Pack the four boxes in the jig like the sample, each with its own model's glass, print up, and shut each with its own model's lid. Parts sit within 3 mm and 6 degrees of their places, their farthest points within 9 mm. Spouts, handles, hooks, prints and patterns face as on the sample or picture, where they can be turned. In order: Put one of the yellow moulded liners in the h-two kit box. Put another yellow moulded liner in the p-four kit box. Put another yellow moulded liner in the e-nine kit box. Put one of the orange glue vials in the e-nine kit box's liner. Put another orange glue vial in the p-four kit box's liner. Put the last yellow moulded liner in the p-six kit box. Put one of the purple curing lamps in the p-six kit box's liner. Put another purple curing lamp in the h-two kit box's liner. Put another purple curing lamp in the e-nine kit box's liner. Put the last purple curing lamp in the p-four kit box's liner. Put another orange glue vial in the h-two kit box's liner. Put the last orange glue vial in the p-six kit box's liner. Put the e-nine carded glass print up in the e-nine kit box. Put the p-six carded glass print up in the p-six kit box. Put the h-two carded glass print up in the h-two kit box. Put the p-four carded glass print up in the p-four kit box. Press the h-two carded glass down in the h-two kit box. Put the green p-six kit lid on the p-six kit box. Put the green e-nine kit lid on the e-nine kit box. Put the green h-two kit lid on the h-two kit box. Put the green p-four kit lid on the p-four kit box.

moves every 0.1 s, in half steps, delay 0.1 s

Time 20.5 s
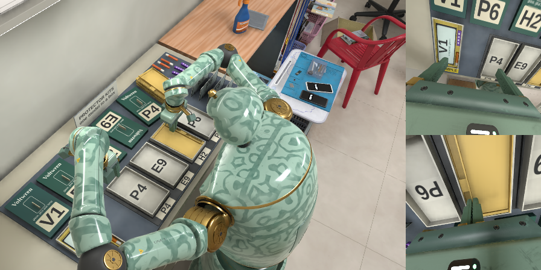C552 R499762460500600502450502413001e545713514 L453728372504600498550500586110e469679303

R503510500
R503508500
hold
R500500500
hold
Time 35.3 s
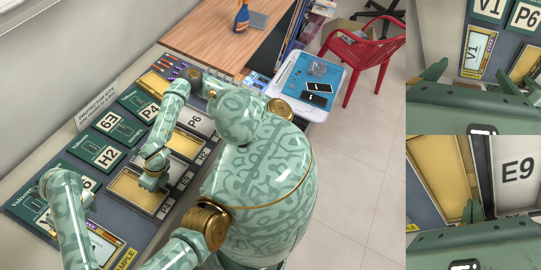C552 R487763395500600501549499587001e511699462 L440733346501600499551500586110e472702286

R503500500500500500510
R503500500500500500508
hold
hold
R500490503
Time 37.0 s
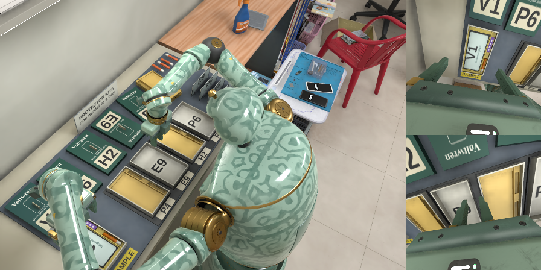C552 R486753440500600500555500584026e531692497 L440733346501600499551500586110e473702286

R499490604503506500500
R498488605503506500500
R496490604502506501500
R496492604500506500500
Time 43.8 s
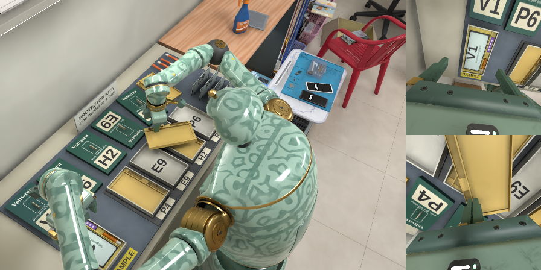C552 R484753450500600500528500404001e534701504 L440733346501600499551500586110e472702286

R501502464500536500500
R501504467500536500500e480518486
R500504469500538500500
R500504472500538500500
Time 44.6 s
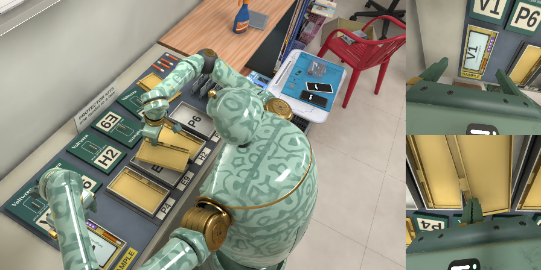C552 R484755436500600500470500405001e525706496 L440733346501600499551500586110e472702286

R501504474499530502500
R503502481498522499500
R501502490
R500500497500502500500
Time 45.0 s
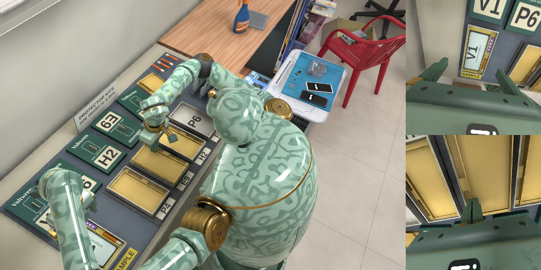C552 R484756431500600500451500413001e522709492 L440733346501600499551500586110e472702286

hold
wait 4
R500498503503502500500
R499498507506502500500
R498498512508500499500
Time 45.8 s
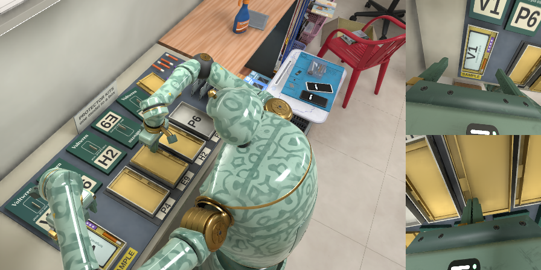C552 R484756431500600501451501413001e522708492 L440733346501600499551500586110e472702286

R497498513510500501500
R499500510507500501500
R502506504
R501508498
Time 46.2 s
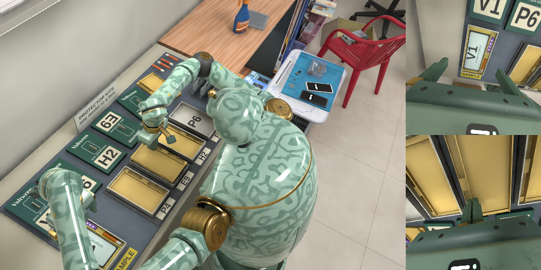C552 R483756433500600507451506413001e522706491 L440733346501600499551500586110e472702286

R502504494
R505502491
R504504493497500500500
R501508498493500499500
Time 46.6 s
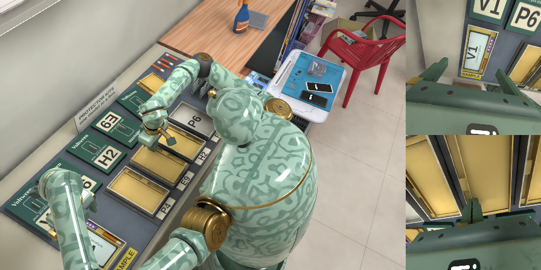C552 R483758432500600507451506413001e521707490 L440733346501600499551500586110e472702286

R502510501492500501500
R502510501493500502500
R500508503
R500508503498500499500
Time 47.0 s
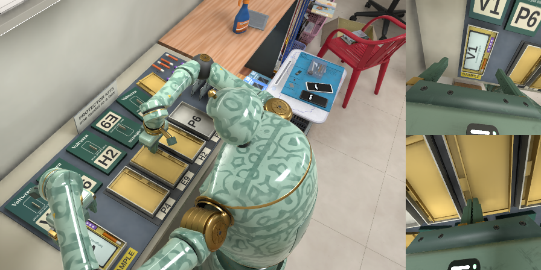C552 R484760432500600502451501413001e522710493 L440733346501600499551500586110e472702286

R500510503
R502510501
R501510498
R501510498
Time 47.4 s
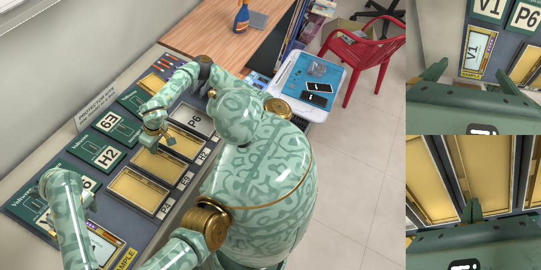C552 R483762433500600501451501413001e522712493 L440733346501600499551500586110e472702286

R500508500
R502508501
hold
R500500500
hold
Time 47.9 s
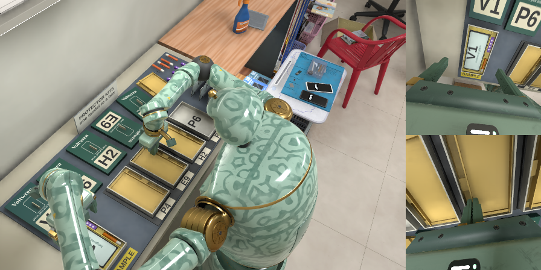C552 R483763433500600501451501413001e522712493 L441733346501600499551500586110e472702286

hold
hold
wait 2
R502500501500500500510
R502500501500500500508
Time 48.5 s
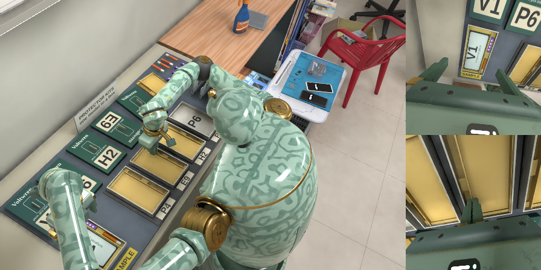C552 R483763433500600501451501413001e522712493 L440733346501600499551500586110e472702286

hold
hold
R502488501
R502466507
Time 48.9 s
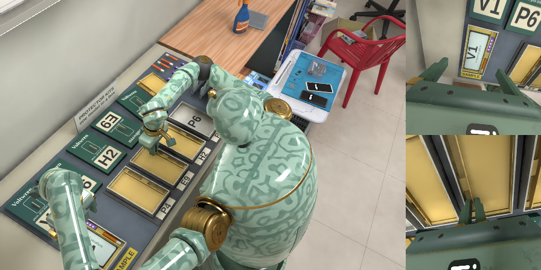C552 R483763433500600501451501413009e522712493 L440733346501600499551500586110e472702286

R501460533502500501527
R502476572
R504490600500502503500
R505496609502502504500
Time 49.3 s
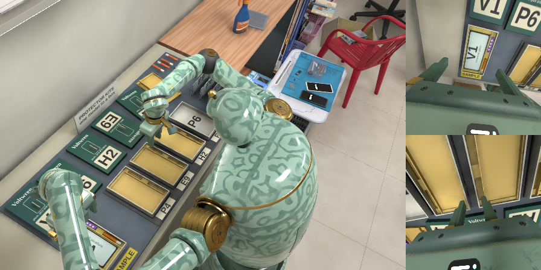C552 R484757444499600502450501413036e527708498 L440733346501600499551500586110e472702286

R505496609
R505496609503500503500
R504498610503502503500
R504498610
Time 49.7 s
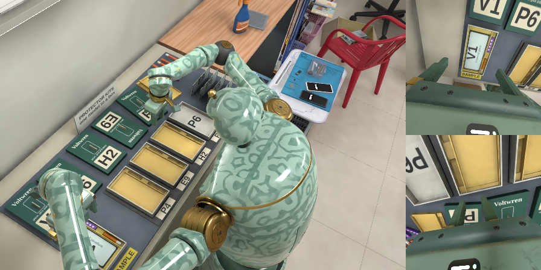C552 R485756468497600502450501414036e541707511 L440733346501600499551500586110e473702286

R504496610503502503500
R505496609
R505496609503500503500
R504496610502500504500
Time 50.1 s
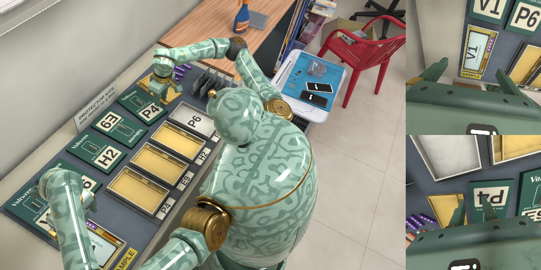C552 R485756492496600503449500414036e553706517 L440733346501600499551500586110e472702286

R505498609502502504500
R504498608503502503500
R504496608
R505496609503502503500
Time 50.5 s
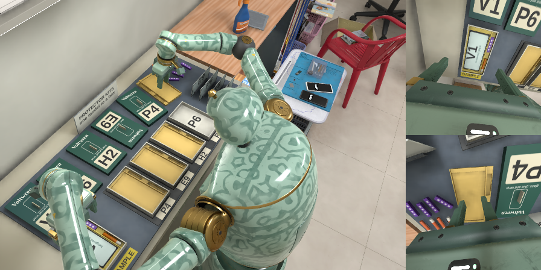C552 R486755516493600504448500414036e561707520 L440733346501600499551500586110e472702286

R504498610
R502498609505502504500
R502502606
R503508602503500503500
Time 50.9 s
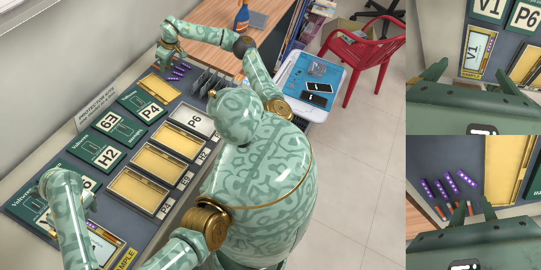C552 R487755541491599505447500415036e562707521 L440733346501600499551500586110e472702286

R503512589
R502512572
R500510552503502503500
R499508533
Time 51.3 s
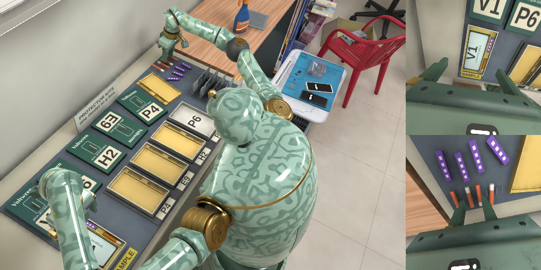C552 R488757559490599506447500415036e556708519 L440733346501600499551500586110e472702286

R499504517
hold
hold
R500498500500500500500
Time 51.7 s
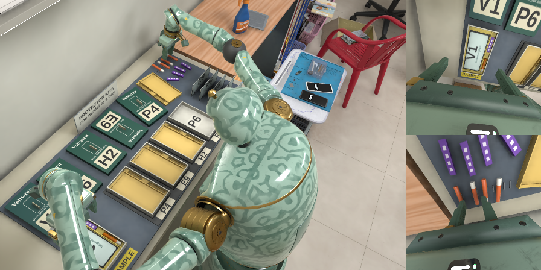C552 R488758562489599507447500415036e553710518 L440733346501600499551500586110e472702286

hold
hold
hold
hold
R513502488500500500482
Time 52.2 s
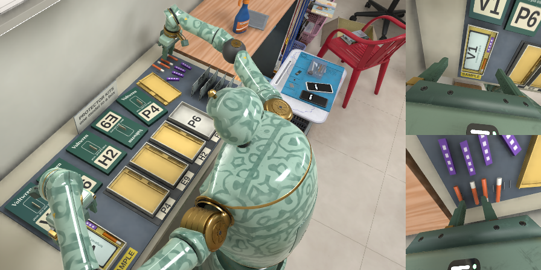C552 R488758563489599507447500415036e553710518 L440733346501600499551500586110e472702286

R524504478
R528504476
R521504478
R512502486
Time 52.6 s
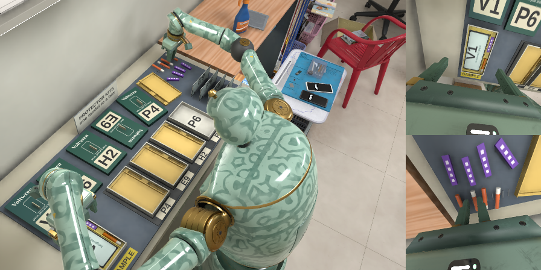C552 R492760558489599507447500415018e561710521 L441732346501600499551500586110e472702286

hold
R501498498500502500500
R500498500
hold
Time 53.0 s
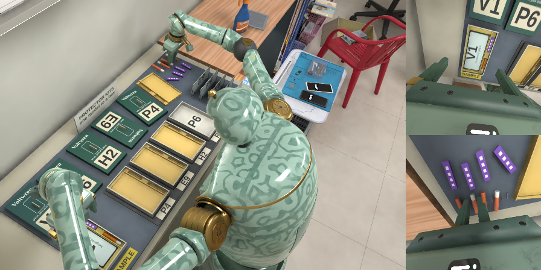C552 R493760557490599507446500416018e564710522 L440733346501600499551500586110e472702286

hold
R501504498
R501508498
R502510501
R502510501
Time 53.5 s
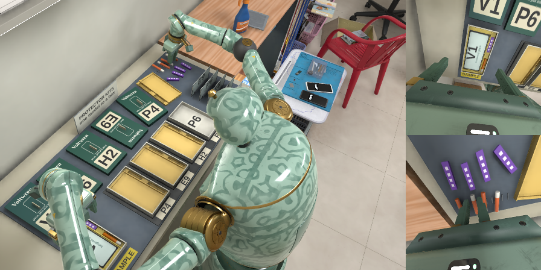C552 R493761557490599507446500416018e564710522 L440733346501600499551500586110e472702286

R501510498
R501510498
R501510498
R501510498
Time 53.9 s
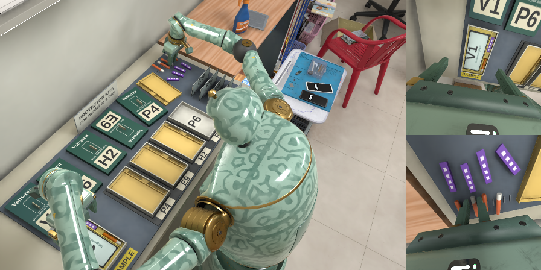C552 R493763557490599507446500416018e564712522 L440733346501600499551500586110e472702286

R500510500
R500508500
hold
hold
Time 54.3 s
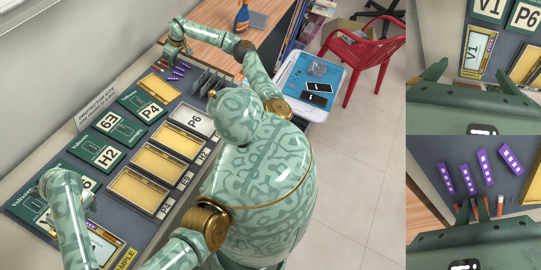C552 R493766558490599507446500416018e564713522 L440733346501600499551500586110e472702286

hold
R503498500500500500490
hold
hold
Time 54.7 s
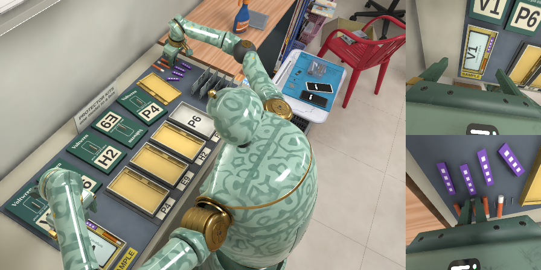C552 R493766558490599507446500416010e564713522 L440733346501600499551500586110e472702286

hold
R500486497500500500497
R501464496
R505456473500500500497
R509466434500498500497
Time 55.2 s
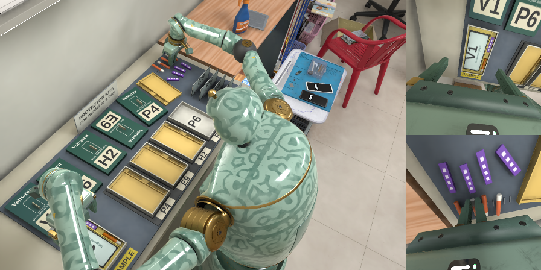C552 R493762557490599507446500416010e564711522 L440733346501600499551500586110e472702286

R512480408500498500497
R515488395499500502497
R513492391497500500497
R513492391498498499497
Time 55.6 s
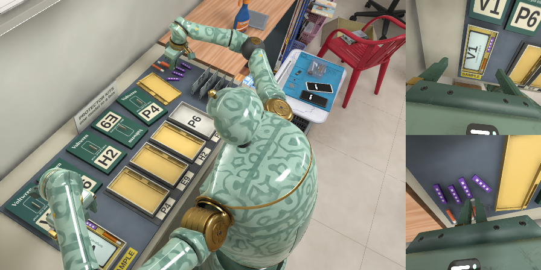C552 R495757539489599507447500415010e572709524 L440733346501600499551500586110e472702286

R513494391498498499497
R515494389497498500497
R515494389497498500497
R515494389498500499497
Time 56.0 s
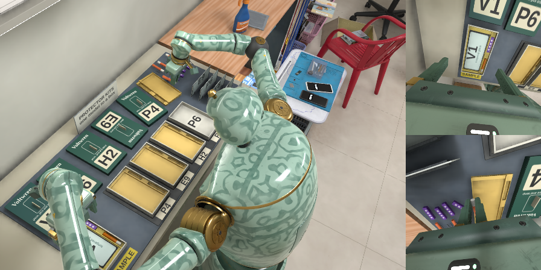C552 R498756516489599507448500415010e575709524 L440733346501600499551500586110e472702286

R515494389498500499497
R515494389498498499497
R515494389497498500497
R513494391497498500497
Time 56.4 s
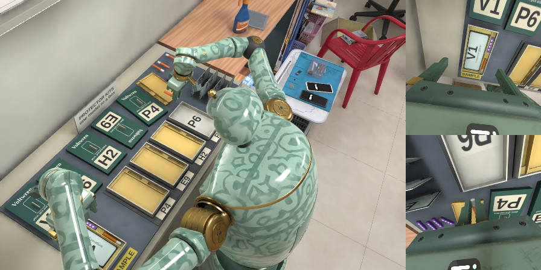C552 R501755492489599507448501414010e570707523 L440733346501600499551500586110e472702286

R513494391498498499497
R513494388498500499497
R513494388497500500497
R515494389497498500497
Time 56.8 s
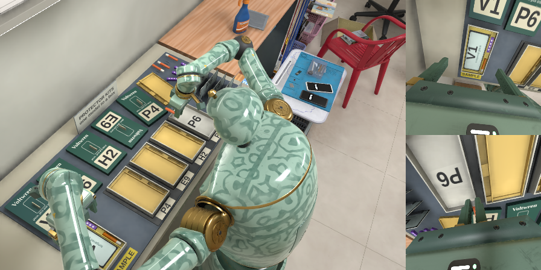C552 R504753468489599507449501414010e557706519 L440733346501600499551500586110e472702286

R515496389498498499497
R513496388498498499497
R513500391497498500497
R514506397497498500497
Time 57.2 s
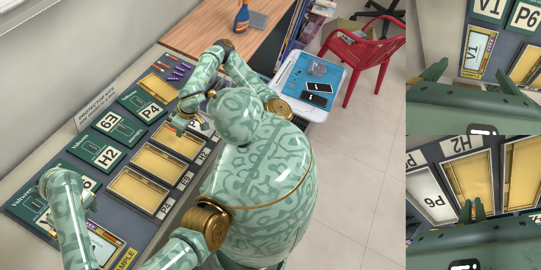C552 R506753445489599507450501414010e538705508 L440733346501600499551500586110e472702286

R513510407498500499497
R510512422498500499497
R508510444497498500497
R506506465497498500497
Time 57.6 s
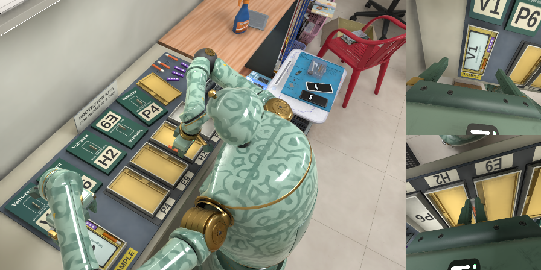C552 R509755425489599507450501413010e523705493 L440733346501600499551500586110e472702286

R503504481497500500497
R502502491500500500497
R501500498500500500497
R501498498500500500497
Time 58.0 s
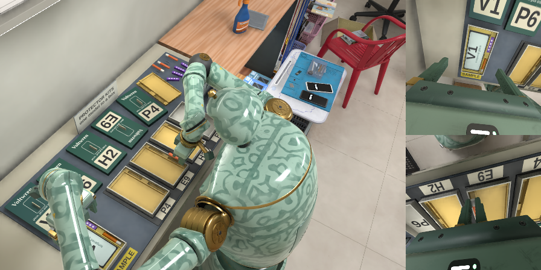C552 R510756420489599506451500413010e520706489 L440733346501600499551500586110e472702286

R501498498500500500497
R500498500500500500497
R500500500500500500497
R500500500500500500497
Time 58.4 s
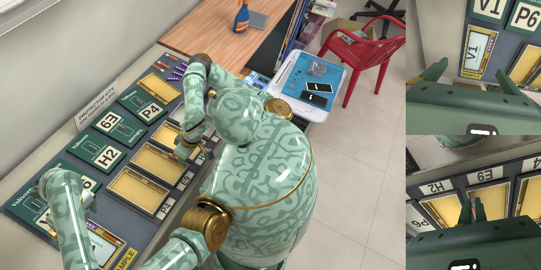C552 R509756420489599506451500413010e520706489 L440733346501600499551500586110e472702286

R501498498500500500497
R503498500500500500497
R502500501500500500497
R499506502500500500497
R499516502500500500497
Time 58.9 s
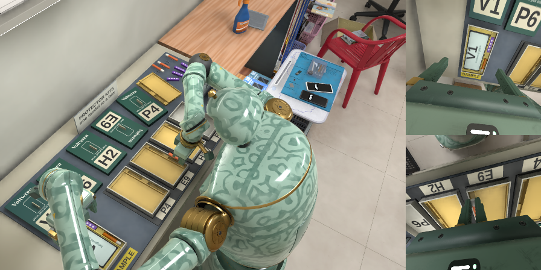C552 R509756420489599506451500413010e520706489 L440733346501600499551500586110e472702286

R499520502499500502497
R500518503499500502497
R502510501500500500497
R501504498500500500497
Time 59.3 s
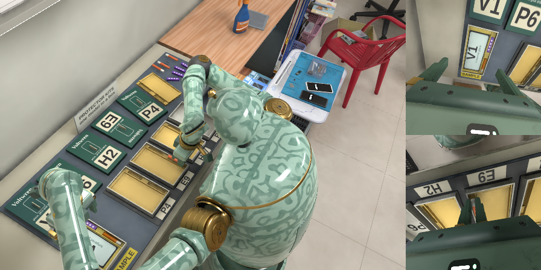C552 R509760421489599506451499413010e520709490 L440733346501600499551500586110e472702286

R501500498500500500497
R502498501502500501497
R500498500502500501497
R501500498500500500497
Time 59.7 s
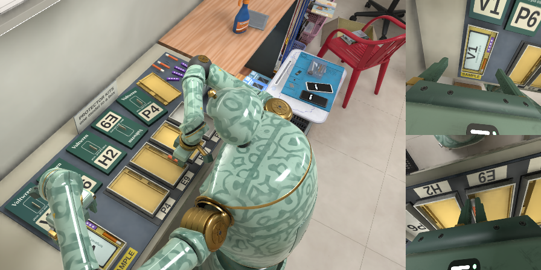C552 R509760421489599506451500413010e520709489 L440733346501600499551500586110e472702286

R501500498500500500497
R502498501500500500497
R502498501500500500497
R500500500500500500497
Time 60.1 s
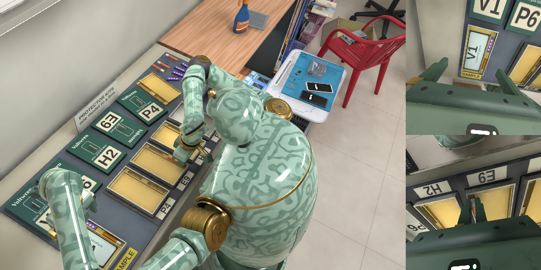C552 R509760421489599506451500413010e520709489 L440733346501600499551500586110e472702286

R501500498500500500497
R501498498500500500512
hold
hold
hold
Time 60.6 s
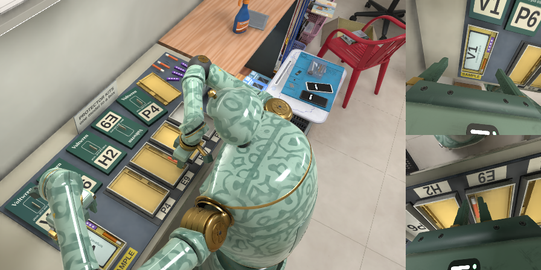C552 R509760420489599506451500413022e520709489 L440733346501600499551500586110e472702286

R500488503
R499466507
R495462530
R489478566
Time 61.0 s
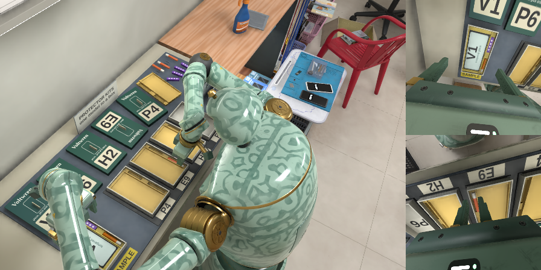C552 R509756422489599506451500413022e521707490 L440733346501600499551500586110e472702286

R483492595500502500514
R482498605
R482500605
R480500604502502501500
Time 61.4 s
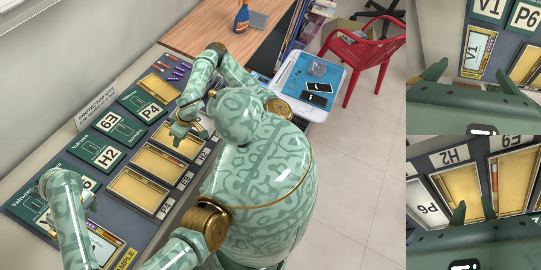C552 R505754442489599505450499414036e534705505 L440733346501600499551500586110e472702286

R479500605
R481500607
R481498607503502500500
R480498604
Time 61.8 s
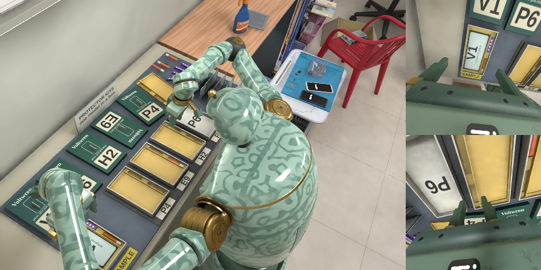C552 R501754466489599505449499414036e552706516 L440733346501600499551500586110e472702286

R480500604
R481500607502502501500
R481498607
R479498605
